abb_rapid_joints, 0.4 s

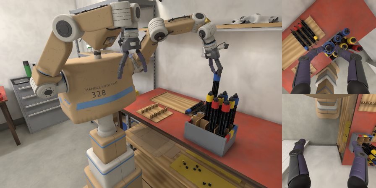R joints 154 -18 -138 56 69 96 -156, 283 32 1269, 0 0 -100, 0 100 0, 126, tips 0 -74 146, 0 74 147. L joints 139 -12 114 77 63 44 -22, 466 474 1206, 21 30 -93, 80 -60 -1, 25, tips 0 21 146, 0 -21 146. Torso joints 517. Base. Camera 815 -394 1447, -70 61 -39, 67 74 -4
T_ROB_R: MoveAbsJ [153.8,-18.2,-137.5,55.9,68.9,96.4,-156.0], vmax, fine, tool0;
T_ROB_R: g_MoveTo 126.1;
T_ROB_R: Set_thumb [0.0,-74.4,146.1];
T_ROB_R: Set_index [0.0,73.6,146.7];
T_ROB_L: MoveAbsJ [138.9,-11.7,113.6,76.6,62.7,43.5,-22.3], vmax, fine, tool0;
T_ROB_L: g_MoveTo 25.2;
T_ROB_L: Set_thumb [0.0,20.9,145.5];
T_ROB_L: Set_index [0.0,-21.0,145.9];
Set_torso [517.2];
Set_base [0.0,0.0,0.0];

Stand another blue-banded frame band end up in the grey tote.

T_ROB_R: MoveAbsJ [153.9,-18.3,-137.5,55.9,68.9,96.4,-155.9], vmax, fine, tool0;
T_ROB_L: MoveAbsJ [129.7,-17.0,110.9,88.8,58.5,29.3,-27.7], vmax, fine, tool0;
T_ROB_L: g_MoveTo 10.3;
T_ROB_L: Set_thumb [0.0,-5.4,134.1];
T_ROB_L: Set_index [0.0,17.3,125.0];
